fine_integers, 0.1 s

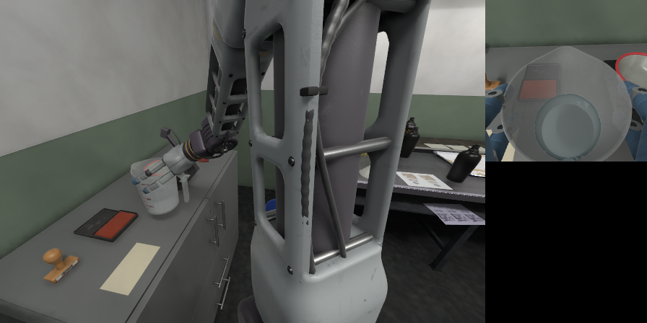R 798 -70 172, 73 38 -56, 46 -89 0, 111, tips 18 -64 147, 18 63 146, -18 60 147, -18 -59 147. Base. Camera 299 120 466, 57 -67 -48, -76 -65 0
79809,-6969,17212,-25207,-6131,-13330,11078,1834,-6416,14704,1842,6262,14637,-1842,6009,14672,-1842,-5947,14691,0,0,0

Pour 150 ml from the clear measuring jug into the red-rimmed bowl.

79826,-6984,17302,-25188,-6137,-13357,9603,1846,-3687,14903,1842,1886,14546,-1842,1837,14459,-1842,-1793,14450,-20,-8,-1
